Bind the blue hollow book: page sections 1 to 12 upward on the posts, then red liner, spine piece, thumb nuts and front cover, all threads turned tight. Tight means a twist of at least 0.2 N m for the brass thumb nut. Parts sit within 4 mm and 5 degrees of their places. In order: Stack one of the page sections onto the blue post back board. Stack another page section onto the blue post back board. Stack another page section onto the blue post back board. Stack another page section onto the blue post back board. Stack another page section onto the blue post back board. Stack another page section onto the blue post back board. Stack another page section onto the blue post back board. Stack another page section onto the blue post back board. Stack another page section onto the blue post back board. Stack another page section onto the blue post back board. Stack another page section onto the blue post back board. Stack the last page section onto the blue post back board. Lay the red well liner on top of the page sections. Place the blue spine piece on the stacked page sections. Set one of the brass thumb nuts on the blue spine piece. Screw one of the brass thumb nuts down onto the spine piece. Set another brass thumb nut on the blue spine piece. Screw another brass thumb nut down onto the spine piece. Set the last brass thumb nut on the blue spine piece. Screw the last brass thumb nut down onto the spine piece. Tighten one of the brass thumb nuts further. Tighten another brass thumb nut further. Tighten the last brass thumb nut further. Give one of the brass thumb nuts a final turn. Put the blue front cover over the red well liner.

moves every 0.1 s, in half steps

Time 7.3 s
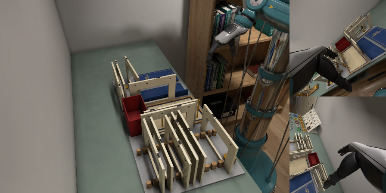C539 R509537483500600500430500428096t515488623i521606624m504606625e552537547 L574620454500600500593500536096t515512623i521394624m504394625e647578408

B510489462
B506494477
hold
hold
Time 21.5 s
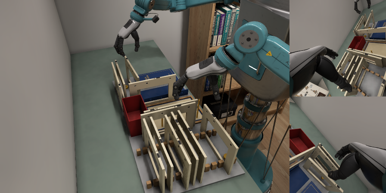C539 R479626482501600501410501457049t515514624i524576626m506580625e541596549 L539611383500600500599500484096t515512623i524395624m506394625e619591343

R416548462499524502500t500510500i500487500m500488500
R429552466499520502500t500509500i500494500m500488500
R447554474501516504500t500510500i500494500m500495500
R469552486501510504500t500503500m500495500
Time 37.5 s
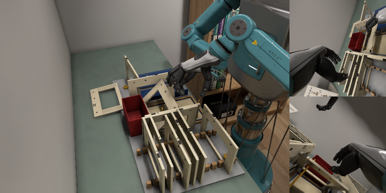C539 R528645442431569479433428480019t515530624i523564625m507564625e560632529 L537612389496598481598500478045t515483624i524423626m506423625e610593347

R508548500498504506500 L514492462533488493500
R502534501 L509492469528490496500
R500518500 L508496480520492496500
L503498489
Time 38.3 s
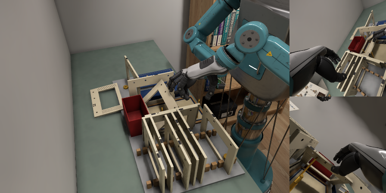C539 R529651442430568479434427481019t515530624i523564625m507564625e563635529 L539611384500600500599500485045t515483624i524423626m506423625e619593343

R496504499
R492508498
R490510497
R489512497
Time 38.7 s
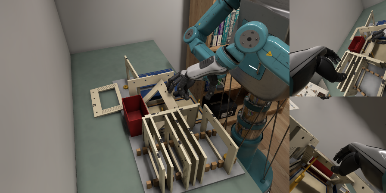C539 R527653442430568479434427481019t515530624i523564625m507564625e563635529 L539611384500600500599500485045t515483624i524423626m506423625e619593343

R489512497
R489510497t500502500i500497500m500498500
R490510497t500505500i500495500m500496500
R490508497i500495500
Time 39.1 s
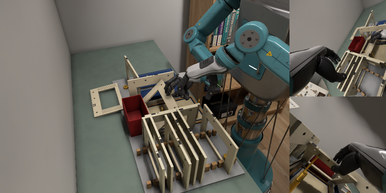C539 R525655441430568480434427481013t515533624i524560626m507561625e563635528 L539611384500600500599500485045t515483624i524423626m506423625e619593343

R494506498t500504500i500495500m500496500
Rt500504500i500495500m500496500
Rt500504500i500494500m500496500
R500500500t500504500i500499499m500496500
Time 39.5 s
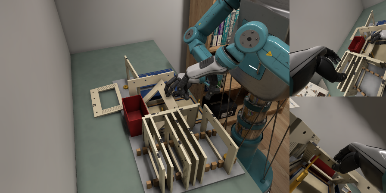C539 R524656441430568479434427481006t515536625i524556626m507557625e563635528 L539611384500600500599500484045t515483624i524423626m506423625e619593343

Rt500501500i500497499m499500500
Rt501507498i499494498m500498499
Rt501514495i498491497m499494497
Rt502518493i497489496m500492496
hold
R498498499502500499500i498488496m500492496
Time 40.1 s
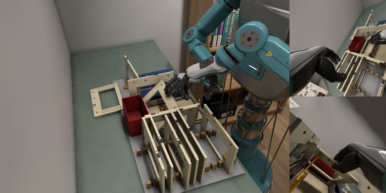C539 R524656441430568480434427481003t515538624i524556626m507556625e563635528 L539611384500600500599500485045t515483624i524423626m506423625e619593343

R494490498504500493500
R489482497504500487500
R481474494506502481500t501518493i497489496m499493497e477482493
R475468492508500475500e472476489
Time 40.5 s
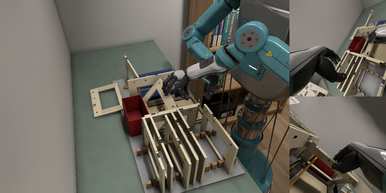C539 R521652440438577483426436479003t516537624i525555626m507556625e560633527 L539611384500600500599500485045t515483624i524423626m506423625e618593343

R473466492508500473500e472474487
R473468492509500471500
R473470492509500471500
R469472491508500473500
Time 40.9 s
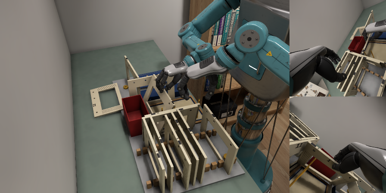C539 R516646439455589488415454475002t515538624i524555626m507556625e555627524 L539611384500600500599500485045t515483624i524423626m506423625e618593343

R467476492508500473500
R467478492507500471500
R467480492507500471500
R467482490508500473500
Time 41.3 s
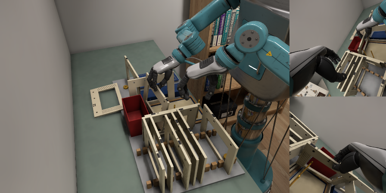C539 R510643437473596492408472474002t514538624i524554626m507556625e551622519 L539611384500600500599500485045t515483624i524423626m506423625e618593343

R467484490508500473500
R467486490508500473500
R467488492508502475500t504518494m499491496e484462470
R471490493506502479500e485464473
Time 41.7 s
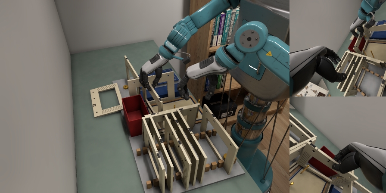C539 R503640435494600499404494473003t515538624i524555626m507556625e547614512 L539611384500600500599500485045t515483624i524423626m506423625e618593343

R480494496505500485500 Le503490497
R490496497
R496498499499500498500
hold
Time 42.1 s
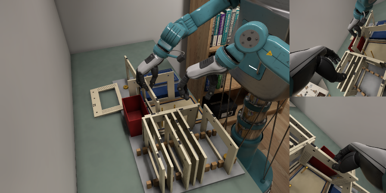C539 R502639435500600500404500473003t515538624i524555626m507556625e546611510 L539611384500600500599500484045t515483624i524423626m506423625e619591343

R500500500500500500500
hold
hold
R500490500 L500500506496502501500
R500478500 L498502514489504501500
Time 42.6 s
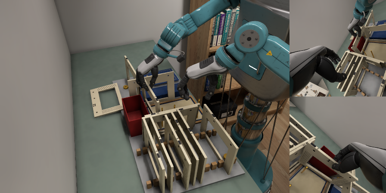C539 R502639435500600500404500473003t515538624i524555626m507556625e546611509 L539611384500600499599500484045t515483624i524423626m506423625e619591343

R500464500 L494504525480506502500
R500454500 L493508536474510504500
R500450500 L493508542469512507500
R500448500 L493508544466512508500
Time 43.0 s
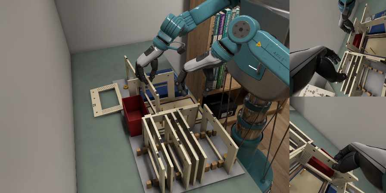C539 R502630435500600500404500473003t515538624i524555626m507556625e544607508 L538612390496598481597500478045t515483624i524423626m506423625e612592346

R500444500 L493510544464512508500
R500434500e485454495 L493510544466512508500
R500424500e476428503 L493510544465512510500
R500412500e474410511 L493510544467510511500
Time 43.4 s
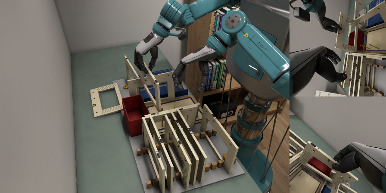C539 R502616435500600500404500473003t515538624i524555626m507556625e541597507 L536614399486590458595500469045t515483624i524423626m506423625e602592352

R499410502500498500500e479408508 L495512544467512511500
R498416499500496500500e488418507 L493512542467512511500
R496442499500488500500e493448508 L493510542467512513500
R494470498499480502500e495478509 L495512543467512513500
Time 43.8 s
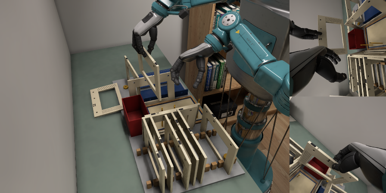C539 R501600435499600500405499469003t515538625i524555626m507556625e538581509 L534616407475575439592500462045t515483624i524423626m506423625e593592360

R490492497498472501500e495498515 L493512544469512513500
R489502495497466503500 L493512544468512515500
R489508495497464503500 L493514542468512515500
R489510495497464503500 L494514540470512516500
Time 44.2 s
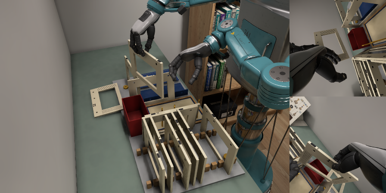C539 R499600434497600499415497448003t515538625i524555626m507556625e537582512 L532618416462556426589500454045t515483624i524423626m506423625e585593369

R489510497497464503500 L494512540470512516500
R489508497497468503500 L494512540469512518500
R492506498498476501500 L494512540469512518500
R494504498498482501500 L494514540471512518500
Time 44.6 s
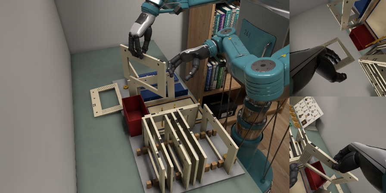C539 R497601433496600496428495431003t515538625i524555626m507556625e537584515 L531619423451535421585500447045t515483624i524423626m506423625e580594378

L494514540471512520500
L493514536471512520500
R500500500500500500500 L487512523476510518500e495520522
L477510508481508515500e508528502
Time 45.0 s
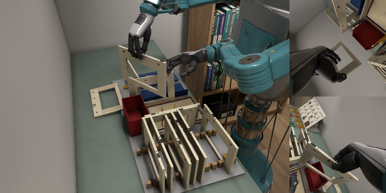C539 R496602433496600495432494427003t515538625i524555626m507556625e537585516 L528621431440508421580500439045t515483624i524423626m506423625e577596386

L466508481487506509500e517522478
L462504461493504504500
L471502464
L485500481
